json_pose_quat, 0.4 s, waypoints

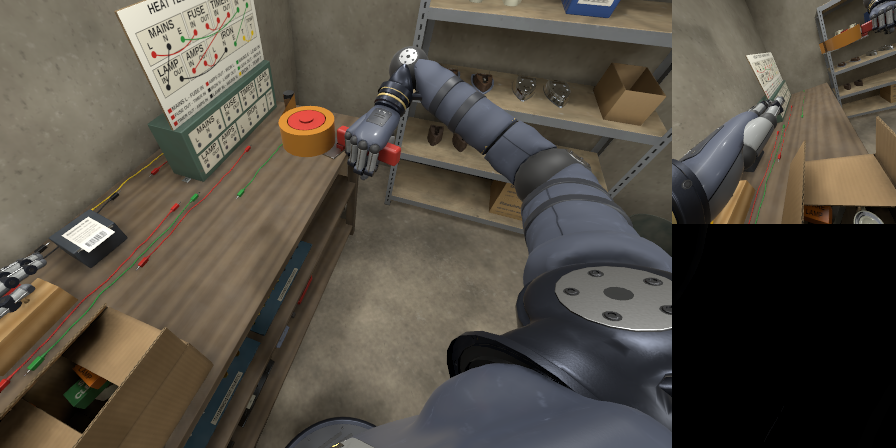R 458 -311 314, -15 29 -95, -41 85 33, 0, tips 12 56 103, 20 35 74, 5 35 73, -8 28 72, -15 23 78. L 478 260 270, 18 -46 -87, -78 47 -41, 30, tips 55 -104 74, 27 -144 97, 4 -153 102, -17 -145 97, -40 -123 85. Base. Head -31 50. Camera 117 -42 708, 55 -32 -77, -51 -86 0
{"right": {"position": [0.458, -0.311, 0.314], "rotation": [0.039, 0.221, -0.961, -0.160], "gripper": 0.000, "thumb": [0.012, 0.056, 0.103], "index": [0.020, 0.035, 0.074], "middle": [0.005, 0.035, 0.073], "ring": [-0.008, 0.028, 0.072], "little": [-0.015, 0.023, 0.078]}, "left": {"position": [0.478, 0.260, 0.270], "rotation": [0.030, 0.447, -0.858, 0.253], "gripper": 0.030, "thumb": [0.055, -0.104, 0.074], "index": [0.027, -0.144, 0.097], "middle": [0.004, -0.153, 0.102], "ring": [-0.017, -0.145, 0.097], "little": [-0.040, -0.123, 0.085]}, "base": [0.000, 0.000, 0.000], "head": [-0.534, 0.881]}

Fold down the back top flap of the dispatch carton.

{"right": {"position": [0.458, -0.307, 0.317], "rotation": [0.031, 0.223, -0.961, -0.161], "thumb": [0.018, 0.079, 0.085], "index": [0.020, 0.037, 0.070], "middle": [0.005, 0.034, 0.070], "ring": [-0.010, 0.028, 0.066], "little": [-0.008, 0.022, 0.072]}, "left": {"position": [0.477, 0.263, 0.270], "rotation": [0.029, 0.447, -0.857, 0.255], "thumb": [0.056, -0.104, 0.074], "index": [0.027, -0.143, 0.097], "middle": [0.004, -0.152, 0.103], "ring": [-0.018, -0.145, 0.098]}, "base": [-0.008, 0.000, -0.032], "head": [-0.532, 0.880]}
